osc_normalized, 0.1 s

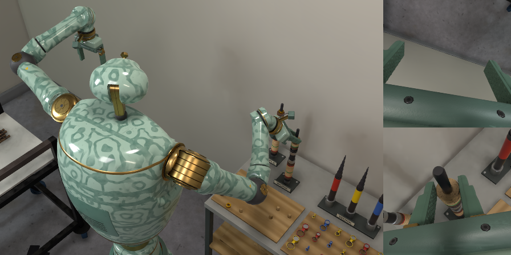R 595 -380 288, 54 -54 -65, -70 -72 1, 30. L 372 460 478, 0 0 -100, 0 100 0, 110. Base. Camera -656 -718 1536, 60 40 -69, 55 -84 -1

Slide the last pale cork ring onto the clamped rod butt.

[0.001, -0.002, -0.020, 0.000, 0.000, 0.000, 0.61, 0.000, 0.000, 0.000, 0.000, 0.000, 0.000, -1.00, 0.000, 0.000, 0.000]
